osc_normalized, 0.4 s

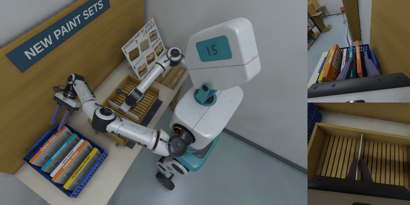R 462 167 91, 40 8 -91, 17 -99 -1, 14. L 585 506 222, -13 81 -57, 99 15 0, 45. Base. Camera 8 481 1057, 30 -43 -85, -77 -64 5

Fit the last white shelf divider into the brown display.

[0.005, -0.225, 0.321, -0.001, -0.008, -0.206, 0.66, 0.000, 0.000, 0.000, 0.000, 0.000, 0.000, 0.30, 0.000, 0.000, 0.000]
